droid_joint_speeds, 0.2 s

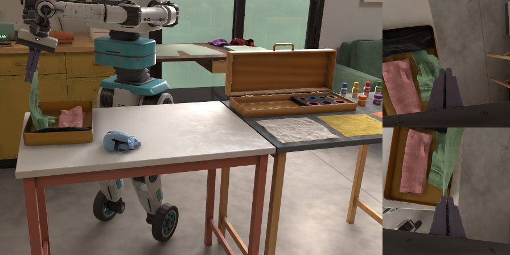R joints 127 36 -127 108 -70 55 21, 483 -127 214, 20 18 -96, 65 -76 -1, 2. L joints 94 6 -87 47 94 -78 81, 649 17 214, 19 -22 -96, 62 -73 29, 2. Torso joints 386. Base. Camera 1747 1252 618, -83 -43 -35, -47 88 3

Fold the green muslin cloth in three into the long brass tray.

[-0.11, 0.03, -0.07, -0.03, -0.10, -0.09, -0.04, 1.00, -0.11, -0.07, 0.00, -0.11, -0.05, 0.12, -0.06, 1.00, 0.000, 0.000, 0.000, 0.00]
